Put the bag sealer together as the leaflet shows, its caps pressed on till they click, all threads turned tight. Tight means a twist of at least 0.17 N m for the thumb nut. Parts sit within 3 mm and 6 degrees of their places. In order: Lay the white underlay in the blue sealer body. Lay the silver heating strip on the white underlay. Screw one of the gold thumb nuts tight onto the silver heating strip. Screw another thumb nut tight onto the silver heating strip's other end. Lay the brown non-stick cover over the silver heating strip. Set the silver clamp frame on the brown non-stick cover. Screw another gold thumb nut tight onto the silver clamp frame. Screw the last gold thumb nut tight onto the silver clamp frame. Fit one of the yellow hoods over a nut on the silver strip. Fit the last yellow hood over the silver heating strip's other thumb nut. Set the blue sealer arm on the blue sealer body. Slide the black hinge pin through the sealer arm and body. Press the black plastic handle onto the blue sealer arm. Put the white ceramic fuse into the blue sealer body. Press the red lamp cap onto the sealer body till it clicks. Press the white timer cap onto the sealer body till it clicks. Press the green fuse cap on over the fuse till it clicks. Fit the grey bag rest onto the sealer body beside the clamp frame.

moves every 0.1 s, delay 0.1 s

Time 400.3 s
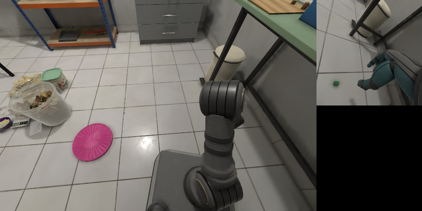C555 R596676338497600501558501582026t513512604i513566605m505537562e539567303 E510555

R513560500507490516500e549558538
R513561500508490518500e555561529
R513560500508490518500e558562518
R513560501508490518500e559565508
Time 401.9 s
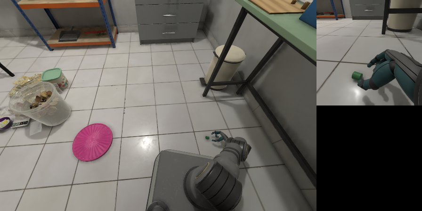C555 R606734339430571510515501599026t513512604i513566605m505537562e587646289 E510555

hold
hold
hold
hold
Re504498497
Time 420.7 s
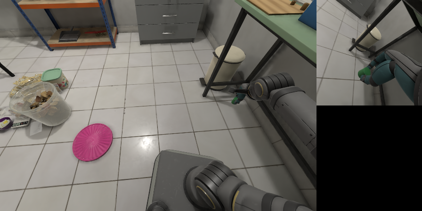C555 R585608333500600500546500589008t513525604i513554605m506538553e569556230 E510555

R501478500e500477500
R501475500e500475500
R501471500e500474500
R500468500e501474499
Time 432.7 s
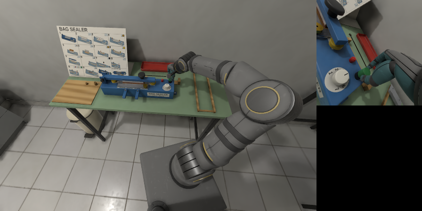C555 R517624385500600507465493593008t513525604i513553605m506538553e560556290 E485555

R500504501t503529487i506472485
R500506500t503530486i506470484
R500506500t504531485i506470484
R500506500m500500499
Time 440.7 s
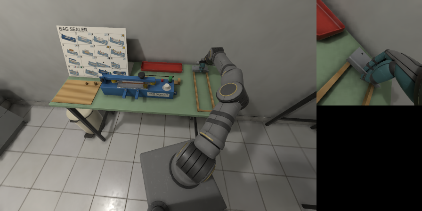C555 R574642425500600500508500600004t513529605i518547606m503545606e566589321 E485555

Rt500505500i500495500
Rt500504498i500498498m500498498
Rt500508496i499496497m500496497
Rt501511495i499494497m501495497
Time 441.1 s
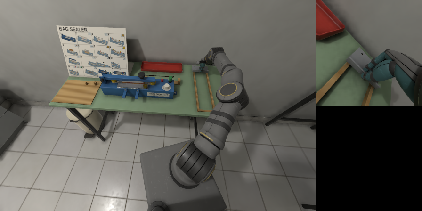C555 R574642425500600500508500600000t513531605i518544605m503544605e566589321 E485555

hold
R499494499
R497485498m500496498
R486475492e501481488
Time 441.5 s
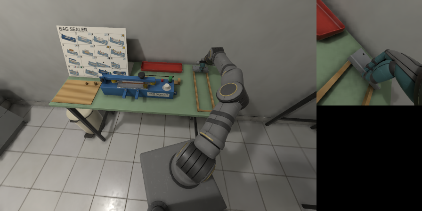C555 R573640424500600500508500600000t513532604i517544605m504543605e566588320 E485555

R470470482501500500500e502467479
R456470473502500500500
R448472467
R446473465501500501500
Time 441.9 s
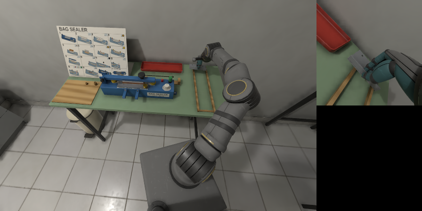C555 R559630415501600502508498600000t513532604i517545605m504543605e565574312 E485555

R445474465501500501500
R445474465
R445475466501500500500e474465471
R445474466501500500500e472469471
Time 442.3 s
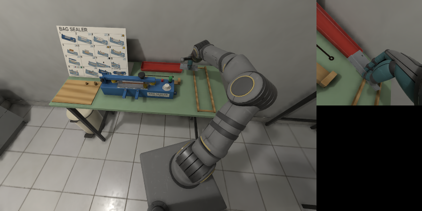C555 R542622405500600504509496600000t513532604i517545605m504543605e557560301 E485555

R445475466501500500500e470472470
R444475465501500500500e466475469
R444476465501500500500e463478469
R447478467501500500500t500509497i500493497e462482469
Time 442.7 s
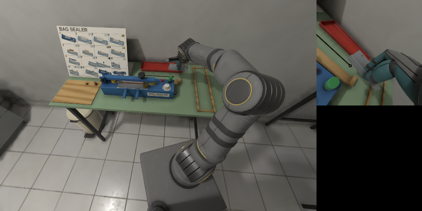C555 R523613393501600506509494599000t513532604i517545605m504543605e546551291 E485555

R452480470e462485471
R456483473501500500500e467490474
R454487472e484494480
R450489469501500500500e500498488
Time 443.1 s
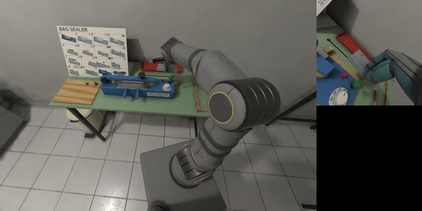C555 R505607381501600508509492599000t513532604i518544605m504543605e535546281 E485555

R445490466e507500493
R442492464502499500500e502500495
R441496463e493499496
R441499463
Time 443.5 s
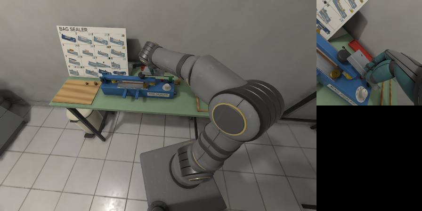C555 R487605370501599510508490599000t513532604i518544605m504543605e535546279 E485555

R443504464501500500500
R444511465
R452526470502500500500
R463541477
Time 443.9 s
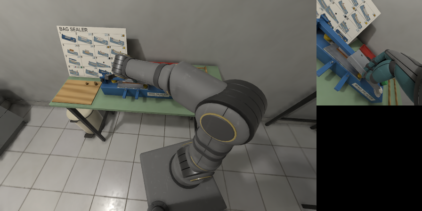C555 R468608358502599512509488599000t513532604i518544605m504543605e526546277 E485555

R476545485
R486538491501500501500
R493524495
hold
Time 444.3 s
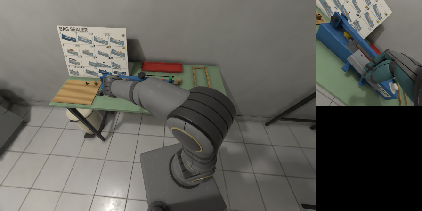C555 R461622354501599513509487599000t513532604i518544605m504543605e515547274 E485555

hold
hold
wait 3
R500500502
hold
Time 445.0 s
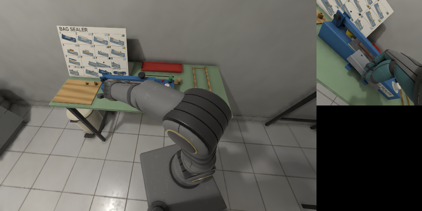C555 R461623353501599513509487599000t513532604i518544605m504543605e515547274 E485555

hold
hold
R501501501502495499500
R502504501503490498500
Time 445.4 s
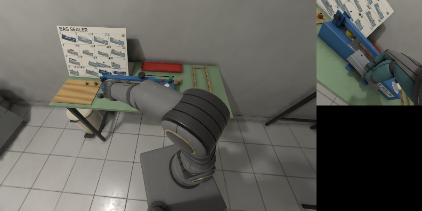C555 R461623354501599514508486599000t513532604i518544605m504543605e515547274 E485555

R502506501503490498500
R502507501502495499500
R501507501
R500507501
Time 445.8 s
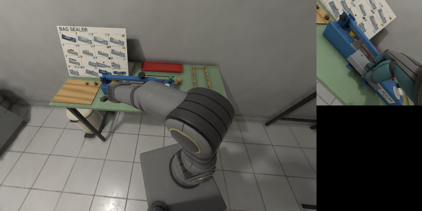C555 R461625354502599517499483599000t513532604i518544605m504543605e516547274 E485555

R500506501500499501500
R501505501
R501503500500500500500
R500503500500503500500
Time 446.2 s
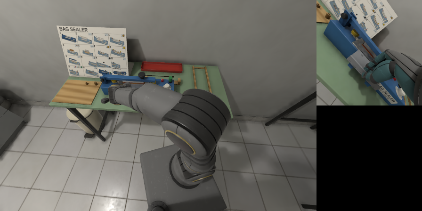C555 R461627354501599517498483599000t513532604i518544605m504543605e514547274 E485555

R500502500500502500500
R500502501500500500500
hold
hold
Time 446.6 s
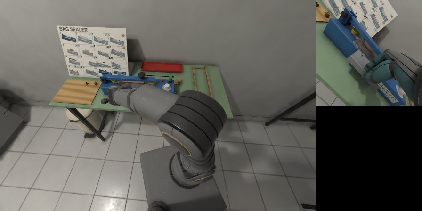C555 R461628354501599517500483599000t513532604i518544605m504543605e513548274 E485555

hold
Rt500507498i499495498m500497499
Rt500502499i500498499m500499499
Rt500499500i500501500m500501500
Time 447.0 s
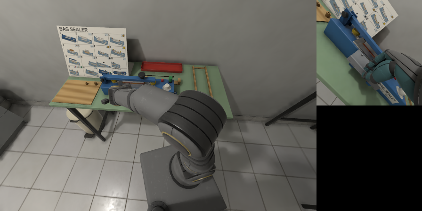C555 R461628354501599517499483599001t513531604i518545605m503544605e513548274 E485555

Rt500499500i500501500m500501500
Rt500498500i500502500m500502500
Rt500498500i500502500m500503500
Rt500494500i500507500m500507500
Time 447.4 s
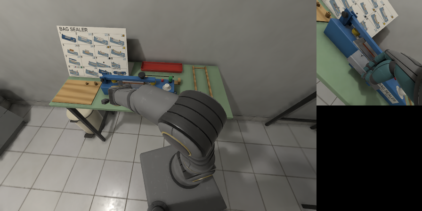C555 R461628354501599517499483599004t513529604i518546605m503546605e513548274 E485555

Rt500489500i500512500m500513500
Rt500484500i500517500m500517500
Rt500485500i500516500m500516500
Rt500491500
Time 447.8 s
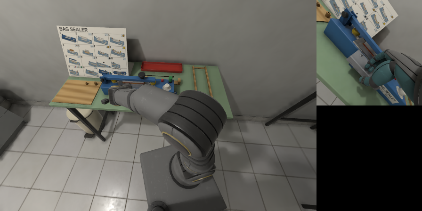C555 R461628354501599517499483599035t513515604i518563605m503563605e513548274 E485555

hold
hold
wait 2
R501499500
hold
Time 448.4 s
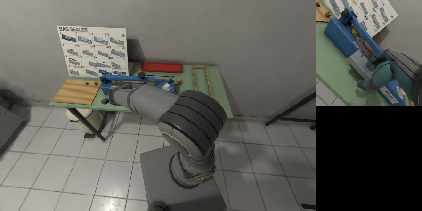C555 R461628354501599517499483599044t513511604i518568605m503567605e513548274 E485555

hold
R501498501
R501493501
R501487501
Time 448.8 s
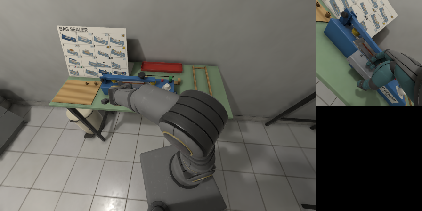C555 R461627354501599517499483599044t513511604i518568605m503567605e514547274 E485555

R501481501
R500476500
R500469499
R500462497
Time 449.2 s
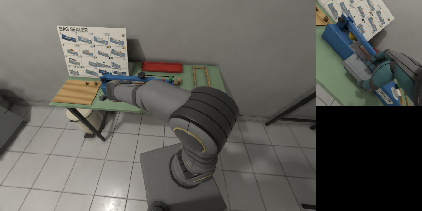C555 R461620354501599517499483599044t513511604i518568605m503567605e520546275 E485555

R500458494
R500458491
R500466490
R500475492
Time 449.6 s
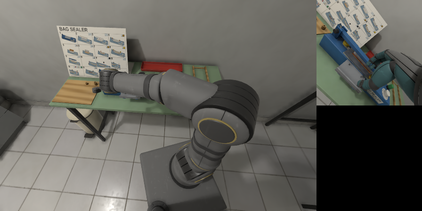C555 R461606351501599517499483599044t513511604i518568605m503567605e529546279 E485555

R500487495
R500494498
hold
hold
